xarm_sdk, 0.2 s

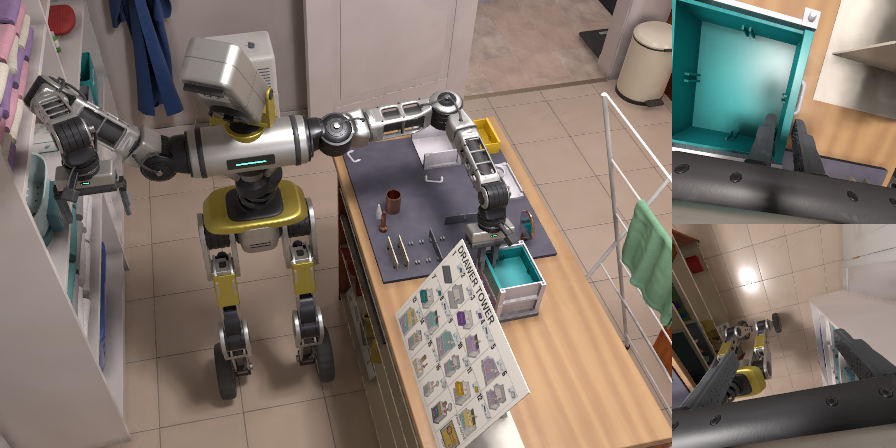R 322 -336 457, 0 0 -100, 0 -100 0, 110. L 353 559 114, 20 0 -98, 2 -100 1, 20. Base. Camera 1463 -46 1547, -67 13 -73, 19 98 -1
right.set_servo_cartesian([322.3, -335.8, 457.5, 180.0, 0.0, 0.1])
right.set_gripper_position(850)
left.set_servo_cartesian([353.2, 558.8, 114.1, 179.5, -11.7, 1.4])
left.set_gripper_position(153)
base.move(0.0, 0.0, 0.0)

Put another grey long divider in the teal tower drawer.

right.set_servo_cartesian([322.1, -335.8, 457.4, 180.0, 0.0, 0.1])
left.set_servo_cartesian([353.2, 558.8, 129.1, 179.5, -11.7, 1.4])
